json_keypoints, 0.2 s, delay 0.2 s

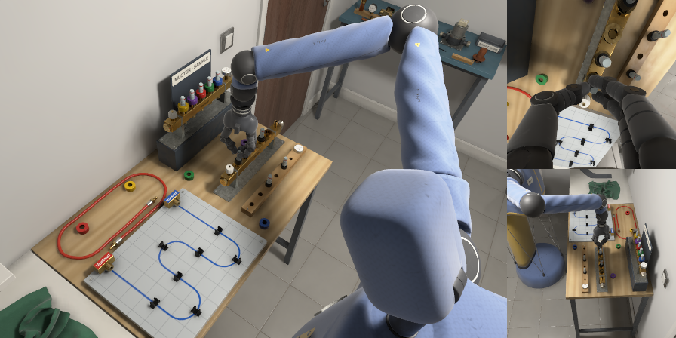R 749 -344 165, 0 -1 -100, -84 -54 1, 0, tips 0 -13 175, 15 4 176, -15 12 178. Camera 85 301 1118, 45 -49 -75, -67 -74 9
{"arm": {"points": [749.1, -343.5, 284.6, 757.1, -339.0, 164.5, 740.3, -349.8, 164.6], "thumb": [0.0, -13.3, 175.2], "index": [15.2, 4.5, 175.7], "middle": [-15.2, 11.7, 177.8]}}

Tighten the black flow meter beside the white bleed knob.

{"arm": {"points": [750.0, -347.2, 284.8, 759.3, -350.5, 164.8, 739.8, -346.0, 164.8], "thumb": [0.0, -3.8, 171.1], "index": [15.2, 0.6, 174.1], "middle": [-15.2, -0.5, 172.9]}}
